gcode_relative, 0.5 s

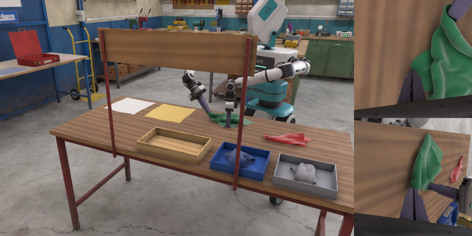R 508 -117 859, -8 67 -74, 0 74 67, 3. L 507 45 813, -2 -1 -100, -80 -61 2, 2. Base. Camera 1794 982 1523, -62 -68 -39, -74 68 0

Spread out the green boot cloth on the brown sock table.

T1 G91 G1 X0.7 Y0.1 Z12.7 A0.0 B0.0 C-2.3 S5.1
T2 G91 G1 X0.5 Y4.8 Z20.6 A-1.1 B-2.4 C-3.2 S4.6
